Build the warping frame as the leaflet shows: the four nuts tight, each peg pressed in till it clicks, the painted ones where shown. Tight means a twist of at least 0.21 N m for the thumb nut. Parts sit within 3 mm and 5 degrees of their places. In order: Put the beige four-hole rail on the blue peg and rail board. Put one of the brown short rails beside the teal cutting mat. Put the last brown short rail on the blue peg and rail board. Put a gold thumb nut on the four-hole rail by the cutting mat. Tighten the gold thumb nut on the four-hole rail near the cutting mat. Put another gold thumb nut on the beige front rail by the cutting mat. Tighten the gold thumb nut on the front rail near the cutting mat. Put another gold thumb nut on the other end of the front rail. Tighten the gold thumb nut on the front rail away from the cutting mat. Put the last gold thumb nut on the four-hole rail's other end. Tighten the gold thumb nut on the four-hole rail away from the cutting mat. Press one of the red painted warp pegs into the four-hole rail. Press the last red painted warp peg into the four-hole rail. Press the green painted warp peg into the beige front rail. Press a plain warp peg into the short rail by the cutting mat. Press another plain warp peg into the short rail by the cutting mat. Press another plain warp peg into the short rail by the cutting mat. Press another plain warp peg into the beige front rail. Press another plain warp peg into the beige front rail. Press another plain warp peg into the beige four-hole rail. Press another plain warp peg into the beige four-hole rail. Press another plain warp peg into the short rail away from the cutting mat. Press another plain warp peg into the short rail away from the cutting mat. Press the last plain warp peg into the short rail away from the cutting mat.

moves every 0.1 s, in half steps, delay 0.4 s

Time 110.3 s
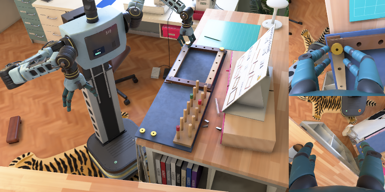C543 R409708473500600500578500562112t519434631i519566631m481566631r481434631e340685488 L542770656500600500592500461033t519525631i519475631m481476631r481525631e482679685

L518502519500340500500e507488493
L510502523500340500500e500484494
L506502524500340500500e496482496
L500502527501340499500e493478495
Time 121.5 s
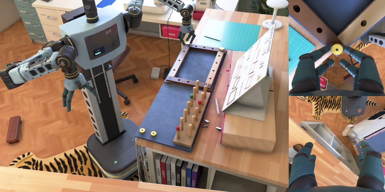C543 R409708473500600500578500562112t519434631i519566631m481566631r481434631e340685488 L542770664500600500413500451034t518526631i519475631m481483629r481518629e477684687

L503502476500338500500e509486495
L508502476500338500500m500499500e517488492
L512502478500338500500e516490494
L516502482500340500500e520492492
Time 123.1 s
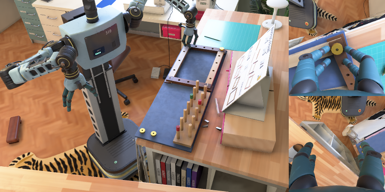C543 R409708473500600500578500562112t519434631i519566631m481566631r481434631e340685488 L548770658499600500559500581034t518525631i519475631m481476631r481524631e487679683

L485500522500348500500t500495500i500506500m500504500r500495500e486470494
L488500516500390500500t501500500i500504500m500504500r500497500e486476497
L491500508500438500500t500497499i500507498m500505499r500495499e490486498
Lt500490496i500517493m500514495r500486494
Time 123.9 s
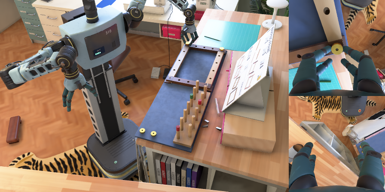C543 R409708473500600500578500562112t519434631i519566631m481566631r481434631e340685488 L547770664499600500419500559025t519521631i519480632m481481631r481518631e487674681

L504502496500548500500t500483494
L509502489500596500500t500484494i500525489m500509496r500491496
L511502482500634500500t500486495i500523491m500507497r500493497e498516507
L508502476500652500500t500487496i500521492m500505498r500495498e495520510
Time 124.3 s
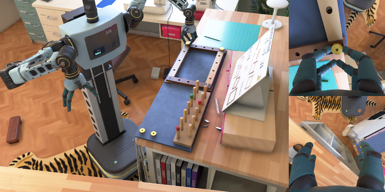C543 R410708473500600500578500562112t519434631i519566631m481566631r481434631e340685488 L547770664499600500417500556022t519519630i519481631m481493626r481505626e487674681

L504500475499658499500t500488496i500520492m500504498r500496498e492518510
L498502474500660500500t500489497i500518493m500503499r500497499e491512508
L491502476500660500500t500490497i500517494m500502500r500498500e490508507
L487502477500660500500i500516494m500501500r500499500e485506508
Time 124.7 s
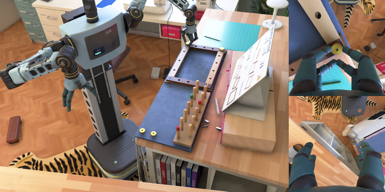C543 R409708473500600500578500562112t519434631i519566631m481566631r481434631e340685488 L548770663499600500438500579021t519519630i519481631m481493626r481505626e488675681

L482502481499660499500t500491497i500515495m500501500r500500499e481504509
L478502485499660499500t500492498i501513496m500499500r500501500e478504509
L475502490500660500500i501512496m500498500r500502500e474500510
L473502495500660500500t500493498r500502501e471500510
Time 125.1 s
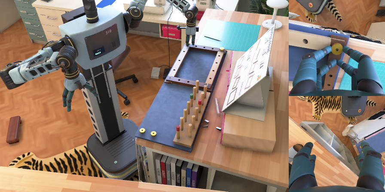C543 R409708473500600500578500562112t519434631i519566631m481566631r481434631e340685488 L548770659499600500531500595022t519519631i519481631m481492627r481506627e488678682

L472502502500660500500r500501501e468498510
L473502506500660500500t500492497i501514495m500501500r500499500e466498510
L475502512500660500500t500491497i501515495m500502499r500497499e466498510
L478502517500660500500t500490497i501516495m500503499e466500510
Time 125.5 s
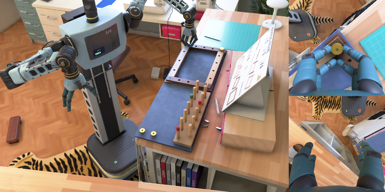C543 R409708473500600500578500562112t519434631i519566631m481566631r481434631e340685488 L546770656500600500594500535023t519520631i519481631m481491628r481507627e485680684

L482502522500660500500i501516494e466500510
L486502523500660500500i501515495m500501500e470502509
L492502527500660500500t500491497i501514495r500500499e474504507
L497502527500660500500t500492497i501513495m500499500r500501500e478506506
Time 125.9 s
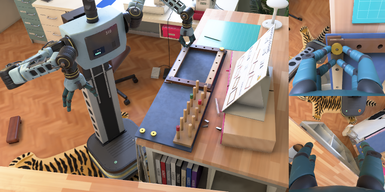C543 R409708473500600500578500562112t519434631i519566631m481566631r481434631e340685488 L542770656500600500586500450023t519519631i519481631m481491627r481507628e481680685

L504502526500660500500t500492498i501513496e481508506
L509502524500660500500i501514495e490510504
L515502522500660500500t500490497i501517494m500503499r500497499e496512504
L519502518500662500500t499489496i501517493r500496498e500510503
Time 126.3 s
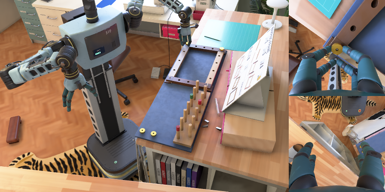C543 R409708473500600500578500562112t519434631i519566631m481566631r481434631e340685488 L539770659500600500526500403022t519519631i519481631m481492627r481506627e478681686

L522502512500662500500i501517494r500497499e508510500
L522502507500654500500t500492498i501512496m500501500r500499500e508512500
L517502504500612500500t500498500i500504499
L507502502500558500500t501501500i500499500m500499500r500501500
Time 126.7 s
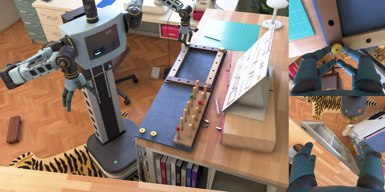C543 R409708473500600500578500562112t519434631i519566631m481566631r481434631e340685488 L541770664500600500433500426023t519520631i519481631m481491627r481507627e476683687

L494502500500482500500t500503500i500497500m500497500r500503500
L485502498500418500500t500505500i500495500m500494500r500506500e483486502
L478502496500374500500t500506499i500495499m500489502r500513502e480484502
L476502492500354500500t500502500m500489503r500513503e477482502
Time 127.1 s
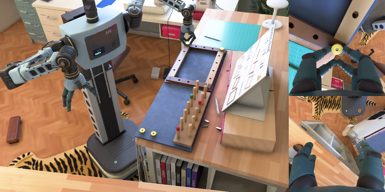C543 R409708473500600500578500562112t519434631i519566631m481566631r481434631e340685488 L544770665499600500400499499023t519520631i519481631m481492627r481506627e478686687

L476502489500348500500i500499500m500490503r500511503e483480499
L480502483500346500500r500507502e487480498
L484502479500344500500t500499500m500496501e492480497
L490502477500344500500r500503501e499482496
